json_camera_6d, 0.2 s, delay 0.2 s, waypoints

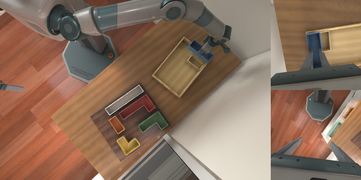R -654 -34 832, -1 8 100, 92 40 -2, 128. L 432 -257 1063, -2 9 100, -64 76 -8, 27. Base. Camera 1128, 1 -9 -100
{"right": {"position": [-0.654, -0.034, 0.832], "rotation": [0.396, -0.915, 0.080, 0.918, 0.396, -0.023], "gripper": 0.128}, "left": {"position": [0.432, -0.257, 1.063], "rotation": [0.768, 0.639, -0.043, -0.640, 0.764, -0.078], "gripper": 0.027}, "base": [0.000, 0.000, 0.000]}

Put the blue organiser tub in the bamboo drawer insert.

{"right": {"position": [-0.654, -0.034, 0.833], "rotation": [0.396, -0.915, 0.081, 0.918, 0.396, -0.023], "gripper": 0.128}, "left": {"position": [0.433, -0.257, 1.064], "rotation": [0.762, 0.646, -0.048, -0.648, 0.758, -0.075], "gripper": 0.030}, "base": [0.000, 0.000, 0.001]}
